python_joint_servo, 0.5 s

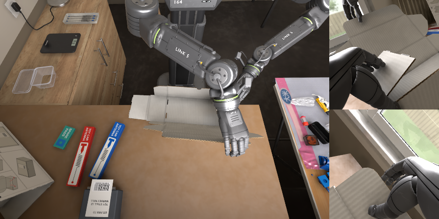R joints 92 -1 -97 51 60 -47 49, 709 88 1070, 22 7 -97, 93 30 23, 48, tips 13 9 105, 17 70 105, 4 70 105, -11 71 102, -23 72 92. L joints 59 69 -97 122 -27 -20 118, 462 151 921, 26 -50 -83, -86 28 -43, 81, tips 13 11 103, 18 -83 106, 3 -90 105, -10 -90 102, -23 -88 86. Torso joints 769. Base. Camera 857 -88 1560, -45 -4 -89, -2 100 -3
right.servo_j([1.612, -0.016, -1.692, 0.887, 1.049, -0.816, 0.864])
right.gripper.move(0.048)
right.move_thumb(0.013, 0.009, 0.105)
right.move_index(0.017, 0.070, 0.105)
right.move_middle(0.004, 0.070, 0.105)
right.move_ring(-0.011, 0.071, 0.102)
right.move_little(-0.023, 0.072, 0.092)
left.servo_j([1.022, 1.205, -1.695, 2.122, -0.472, -0.348, 2.054])
left.gripper.move(0.081)
left.move_thumb(0.013, 0.011, 0.103)
left.move_index(0.018, -0.083, 0.106)
left.move_middle(0.003, -0.090, 0.105)
left.move_ring(-0.010, -0.090, 0.102)
left.move_little(-0.023, -0.088, 0.086)
torso.move(0.769)
base.move(0.000, 0.000, 0.000)

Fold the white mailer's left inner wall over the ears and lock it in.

right.servo_j([1.665, 0.155, -1.699, 1.408, 0.866, -1.032, 1.218])
right.gripper.move(0.049)
right.move_index(0.017, 0.070, 0.106)
left.servo_j([1.024, 1.205, -1.698, 2.120, -0.468, -0.346, 2.052])
left.move_thumb(0.013, 0.010, 0.103)
left.move_index(0.018, -0.080, 0.106)
